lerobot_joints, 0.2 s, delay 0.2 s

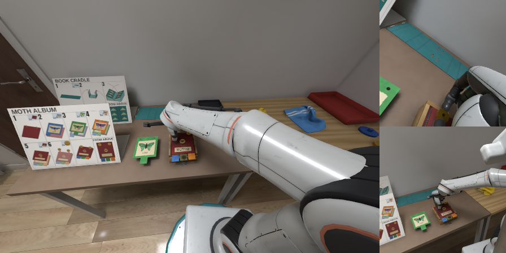R joints -38 -8 125 -45 41 46, 487 266 61, 1 0 -100, 99 10 1, 8, tips 29 46 154, 25 87 156, 9 64 89, -14 61 80, -31 60 72. Torso joints 304. Base. Camera 22 162 594, 71 4 -70, 6 -100 0
{"j1.pos": -38.0, "j2.pos": -8.4, "j3.pos": 125.1, "j4.pos": -45.0, "j5.pos": 40.6, "j6.pos": 45.6, "grip.pos": 6, "thumb_x.pos": 28.6, "thumb_y.pos": 46.2, "thumb_z.pos": 154.4, "index_x.pos": 25.0, "index_y.pos": 87.0, "index_z.pos": 156.1, "middle_x.pos": 9.1, "middle_y.pos": 63.8, "middle_z.pos": 89.1, "ring_x.pos": -14.4, "ring_y.pos": 60.6, "ring_z.pos": 79.6, "little_x.pos": -31.1, "little_y.pos": 59.7, "little_z.pos": 72.2, "t1.pos": 304.1, "forward.pos": 0.0, "left.pos": 0.0, "turn_left.pos": 0.0}

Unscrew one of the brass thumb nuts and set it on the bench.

{"j1.pos": -37.9, "j2.pos": -8.3, "j3.pos": 125.2, "j4.pos": -44.8, "j5.pos": 40.3, "j6.pos": 45.5, "grip.pos": 9, "thumb_x.pos": 27.7, "thumb_y.pos": 43.6, "thumb_z.pos": 153.8, "index_x.pos": 24.9, "index_y.pos": 89.6, "index_z.pos": 155.5, "middle_x.pos": 9.1, "middle_y.pos": 63.2, "middle_z.pos": 89.4, "ring_x.pos": -14.8, "ring_y.pos": 60.4, "ring_z.pos": 79.5, "little_x.pos": -30.4, "little_y.pos": 59.5, "little_z.pos": 72.6, "t1.pos": 304.2, "forward.pos": -0.1, "left.pos": -0.2, "turn_left.pos": 0.0}
